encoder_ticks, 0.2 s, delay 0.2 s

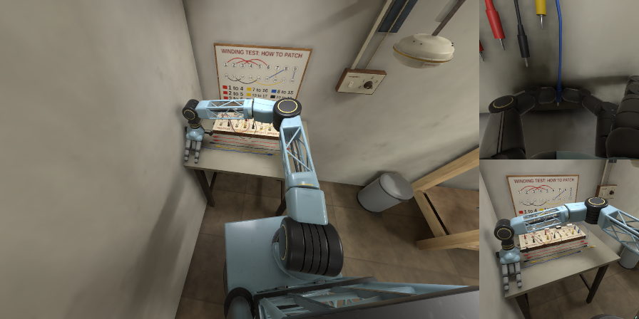R joints 13 84 82 89 -80 78 -89, 707 379 1, -4 9 -100, -95 30 7, 9, tips 0 -17 154, 30 122 159, 0 15 158, -30 123 159. Torso joints 446. Base. Camera 12 194 787, 58 -7 -81, -12 -99 0
2201,3004,2984,3055,1137,2938,1041,9,0,-17,154,30,122,159,0,15,158,-30,123,159,446,0,0,2048

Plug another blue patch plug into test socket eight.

2200,3008,2982,3054,1137,2936,1039,9,0,-17,159,30,125,157,0,13,161,-30,125,156,445,0,0,2048
